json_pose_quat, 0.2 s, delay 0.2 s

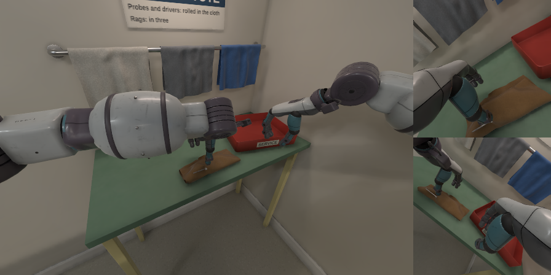R 639 -403 134, 8 3 -100, 93 36 8, 36, tips 21 30 153, 30 86 154, 6 86 155. L 722 -145 69, 13 2 -99, -97 -19 -13, 86, tips 21 -4 153, 30 -110 154, 6 -111 154. Base. Head -17 33. Camera 266 -26 437, 80 -25 -54, -29 -96 0
{"right": {"position": [0.639, -0.403, 0.134], "rotation": [0.023, 0.565, 0.824, 0.034], "gripper": 0.036, "thumb": [0.021, 0.030, 0.153], "index": [0.030, 0.086, 0.154], "middle": [0.006, 0.086, 0.155]}, "left": {"position": [0.722, -0.145, 0.069], "rotation": [0.048, -0.771, 0.633, -0.046], "gripper": 0.086, "thumb": [0.021, -0.004, 0.153], "index": [0.030, -0.110, 0.154], "middle": [0.006, -0.111, 0.154]}, "base": [0.000, 0.000, 0.000], "head": [-0.297, 0.576]}

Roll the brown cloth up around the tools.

{"right": {"position": [0.639, -0.402, 0.134], "thumb": [0.021, 0.029, 0.154], "middle": [0.006, 0.086, 0.154]}, "left": {"position": [0.711, -0.116, 0.076], "rotation": [0.055, -0.771, 0.633, -0.049], "thumb": [0.021, -0.005, 0.153], "index": [0.030, -0.111, 0.154]}}
